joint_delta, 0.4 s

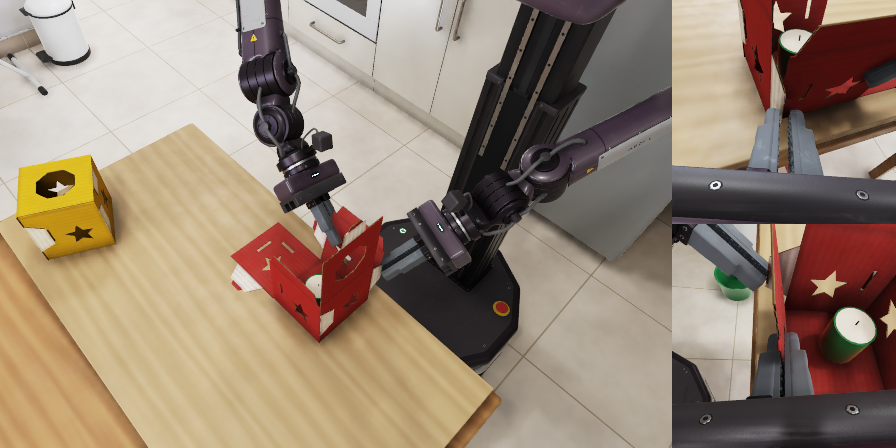R joints 48 46 -101 89 -9 16 23, 406 -31 837, 13 82 -55, 97 1 23, 1. L joints -33 11 -23 101 5 -7 -3, 382 64 824, 80 -32 -50, -38 -93 0, 7. Torso joints 845. Base. Camera 763 289 1495, -45 -41 -79, -72 70 5

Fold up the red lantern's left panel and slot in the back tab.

R529468515444414561581499 L515495500493497492501502 B500500500
